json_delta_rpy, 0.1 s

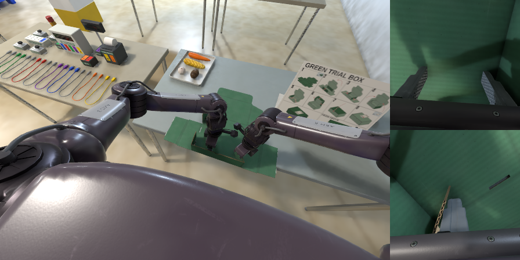R 431 -109 828, 0 4 -100, 84 -55 -3, 0. L 446 35 815, 0 -4 -100, -100 4 0, 85. Base. Camera 117 22 1507, 47 16 -87, 32 -95 0

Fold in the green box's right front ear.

{"right": {"position": {"x": -8.1, "y": 10.9, "z": -0.1}, "rotation": {"roll": 2.0, "pitch": -0.3, "yaw": 1.6}}}
